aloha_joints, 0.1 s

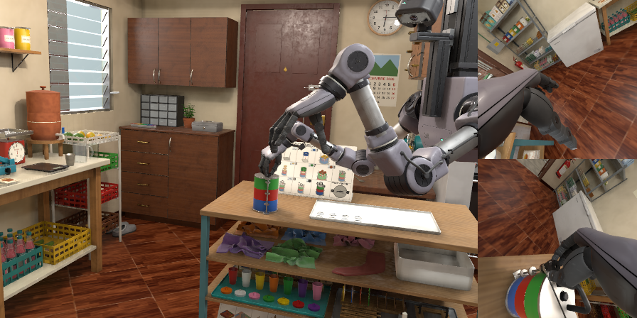R joints 25 32 96 38 -81 -30, 585 -444 970, 12 -22 -97, 87 50 0, 18, tips 14 31 124, 22 64 125, 5 63 125, -11 40 61, -27 38 55. L joints 57 26 95 27 -115 3, 592 425 1214, 0 0 -100, -100 0 0, 96, tips 15 12 123, 26 -105 124, 5 -106 125, -16 -106 122, -40 -102 103. Torso joints 789. Base. Camera 742 1395 1357, -1 -98 -18, -100 1 4
[0.994, 0.461, 1.661, 0.478, -2.000, 0.045, 1.00, 0.015, 0.012, 0.123, 0.026, -0.105, 0.124, 0.005, -0.106, 0.125, -0.016, -0.106, 0.122, -0.040, -0.102, 0.103, 0.431, 0.554, 1.671, 0.666, -1.407, -0.529, 0.19, 0.014, 0.031, 0.124, 0.022, 0.064, 0.125, 0.005, 0.063, 0.125, -0.011, 0.040, 0.061, -0.027, 0.038, 0.055, 0.789, 0.000, 0.000, 0.000]

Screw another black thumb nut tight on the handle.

[0.994, 0.461, 1.662, 0.478, -2.000, 0.045, 1.00, 0.015, 0.012, 0.123, 0.026, -0.105, 0.124, 0.005, -0.106, 0.125, -0.016, -0.106, 0.122, -0.040, -0.102, 0.103, 0.454, 0.367, 1.663, 0.153, -1.458, -0.100, 0.03, 0.018, 0.054, 0.115, 0.021, 0.048, 0.120, 0.005, 0.050, 0.120, -0.011, 0.040, 0.060, -0.027, 0.038, 0.053, 0.789, 0.000, 0.000, 0.000]
